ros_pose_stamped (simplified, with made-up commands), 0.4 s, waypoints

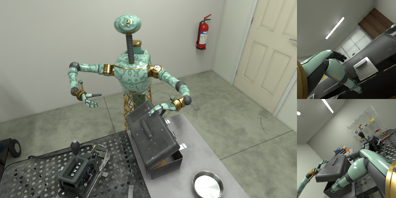R 433 -135 224, -9 100 -3, 99 9 6, 81, tips 13 -10 103, 18 89 104, 3 90 105. L 533 214 210, 38 -67 -64, -46 46 -76, 81, tips 12 10 103, 18 -88 104, 4 -88 106. Camera 1246 292 905, -77 -12 -63, -12 99 -4
right_pose: {position: {x: 0.4333, y: -0.1351, z: 0.2243}, orientation: {x: -0.469, y: -0.545, z: -0.484, w: 0.499}}
right_gripper: {position: 0.0806}
right_thumb: {thumb_x: 0.0126, thumb_y: -0.0103, thumb_z: 0.1033}
right_index: {index_x: 0.0178, index_y: 0.0890, index_z: 0.1043}
right_middle: {middle_x: 0.0034, middle_y: 0.0896, middle_z: 0.1053}
left_pose: {position: {x: 0.5326, y: 0.2139, z: 0.2104}, orientation: {x: -0.307, y: 0.851, z: -0.420, w: 0.072}}
left_gripper: {position: 0.0806}
left_thumb: {thumb_x: 0.0124, thumb_y: 0.0099, thumb_z: 0.1034}
left_index: {index_x: 0.0177, index_y: -0.0878, index_z: 0.1043}
left_middle: {middle_x: 0.0038, middle_y: -0.0881, middle_z: 0.1055}

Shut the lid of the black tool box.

right_pose: {position: {x: 0.4335, y: -0.1353, z: 0.2242}, orientation: {x: -0.469, y: -0.545, z: -0.485, w: 0.498}}
left_pose: {position: {x: 0.5184, y: 0.2375, z: 0.1622}, orientation: {x: -0.282, y: 0.816, z: -0.500, w: 0.074}}
left_thumb: {thumb_x: 0.0127, thumb_y: 0.0091, thumb_z: 0.1039}
left_index: {index_x: 0.0177, index_y: -0.0879, index_z: 0.1043}
left_middle: {middle_x: 0.0038, middle_y: -0.0883, middle_z: 0.1055}
